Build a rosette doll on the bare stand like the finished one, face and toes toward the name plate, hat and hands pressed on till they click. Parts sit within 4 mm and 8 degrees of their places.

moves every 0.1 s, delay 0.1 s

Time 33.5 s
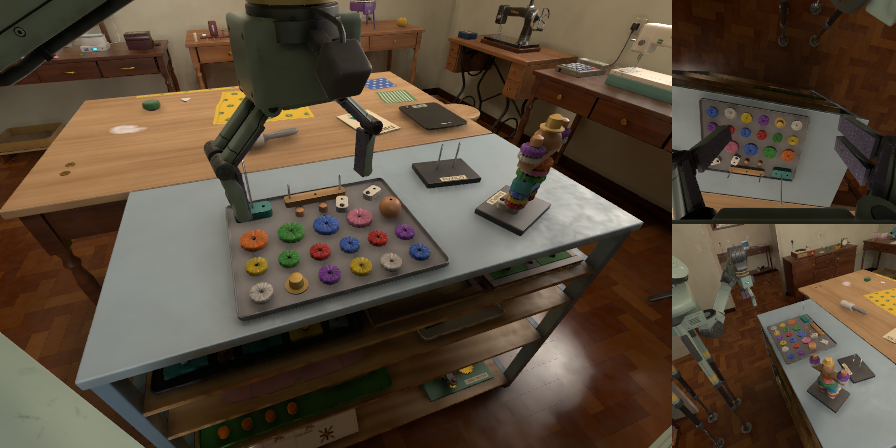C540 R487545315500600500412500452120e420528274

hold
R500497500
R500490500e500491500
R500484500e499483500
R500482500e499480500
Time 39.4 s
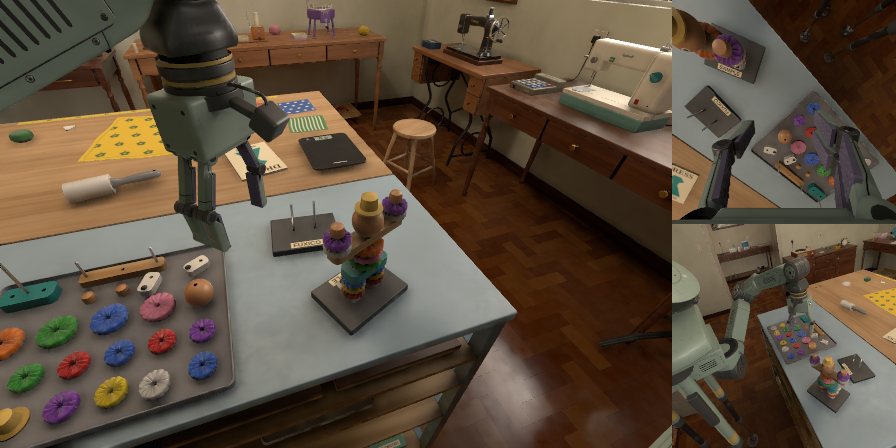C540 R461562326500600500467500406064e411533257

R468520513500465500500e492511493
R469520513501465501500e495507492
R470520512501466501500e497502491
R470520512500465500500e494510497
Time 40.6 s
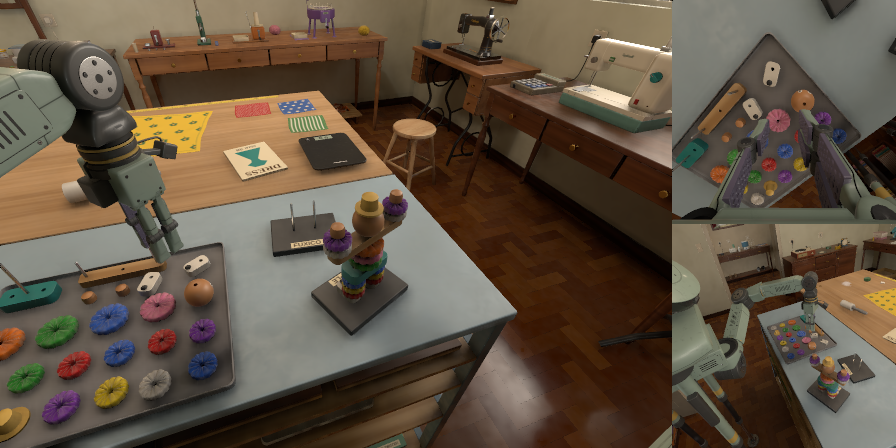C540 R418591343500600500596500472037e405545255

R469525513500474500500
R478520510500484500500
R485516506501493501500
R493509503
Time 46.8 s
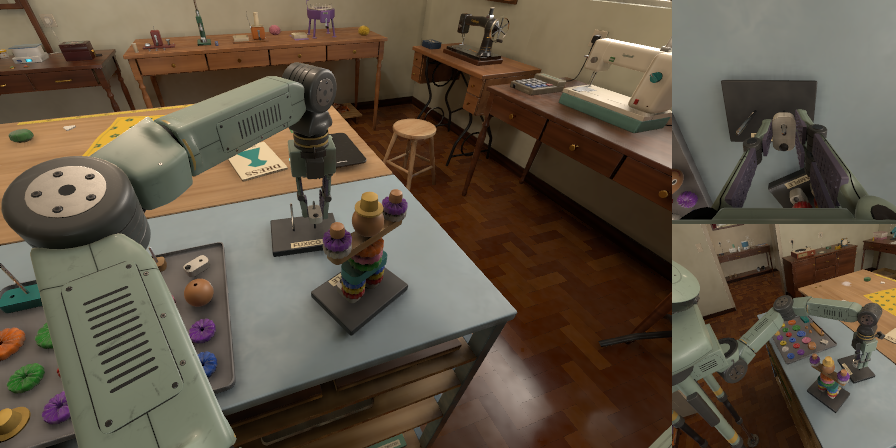C540 R483606385499600500598501520027e433552310

R500519500
R499512500
R500506500
R500502500
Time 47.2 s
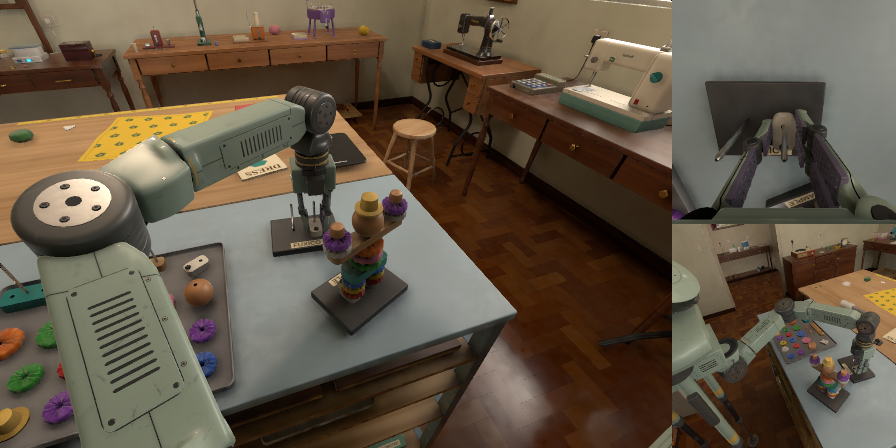C540 R483613385499600500598501520027e432555310

hold
hold
R500500500500500500510
hold
hold
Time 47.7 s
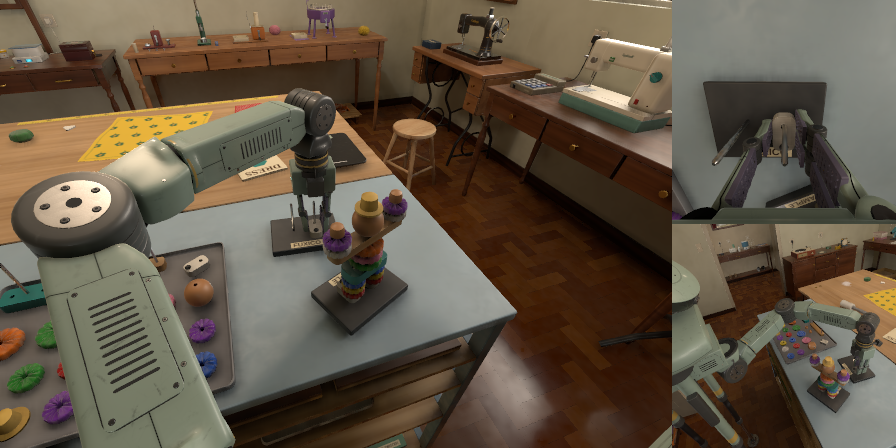C540 R483613385499600500598501520034e432555310

hold
R500491500
R500476500
R501460500
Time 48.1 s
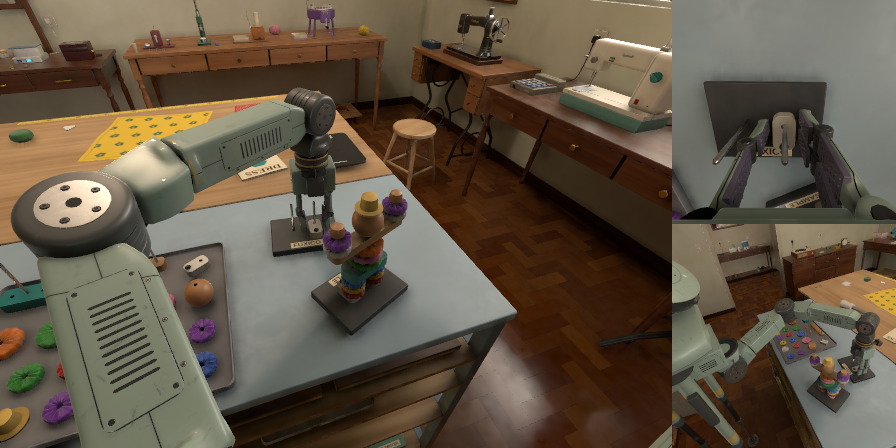C540 R483611385499600500598501520037e433553310

R500452500
R494454497499499500500
R483464492499496500500
R467479485500491500500
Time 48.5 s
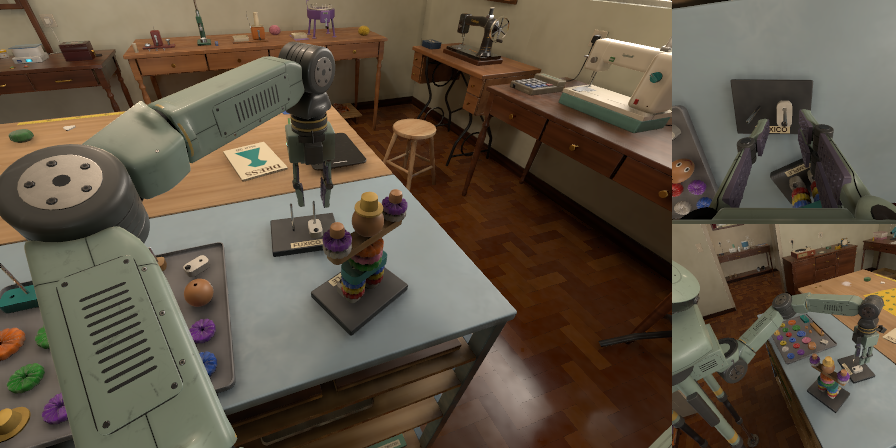C540 R481592384499600500598501521037e434544307

R451492477500486500500
R442502473500481500500
R439509472500478499500
R439514472499478499500
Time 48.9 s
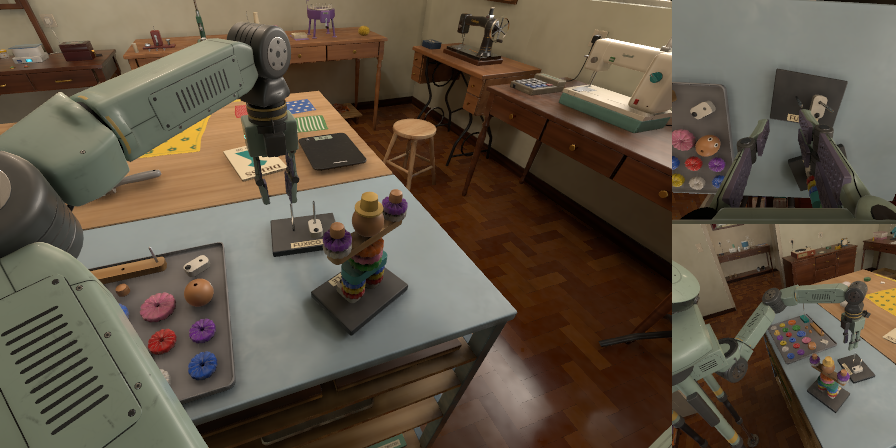C540 R460589374499600501590500543037e420542290

R441515472499479500500
R444516474499481500500
R448516476500483500500
R459516481500488500500
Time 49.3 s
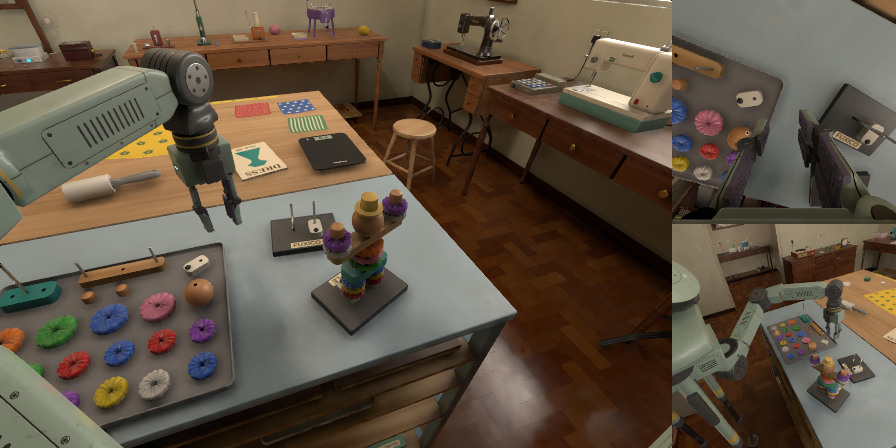C540 R432596361501600501571499570037e410545274

R473515487499494501500
R486511494
R495505498
hold
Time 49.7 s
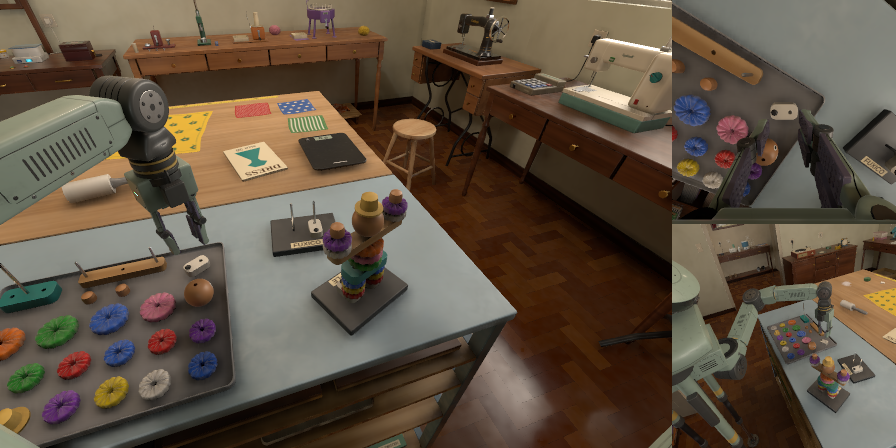C540 R425601357500600500567500574037e407546269

hold
hold
hold
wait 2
R500512500500500500518
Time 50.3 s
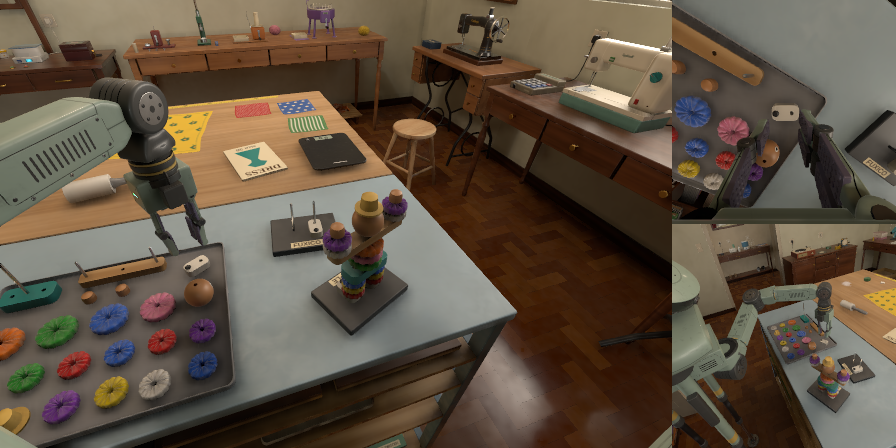C540 R425601357500600500567501574037e407546269

R501524500e494514500
R501530500
R500527501
R500522500
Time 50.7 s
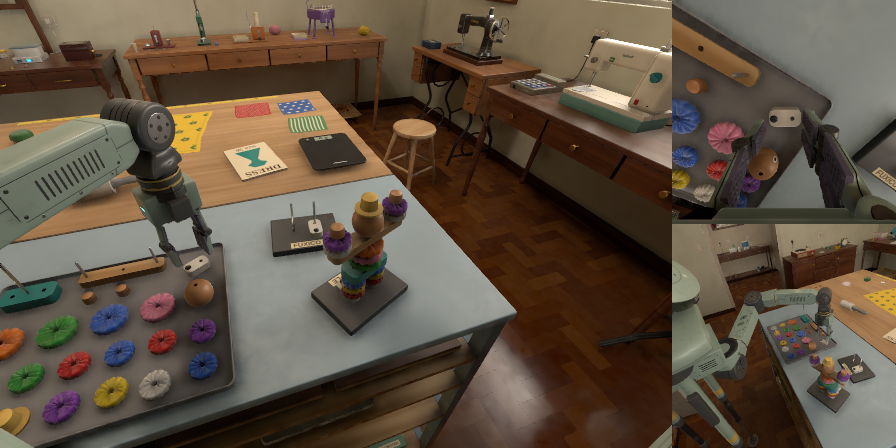C540 R425611357500600500567501574054e405552270

R500515500
R500507500
hold
hold
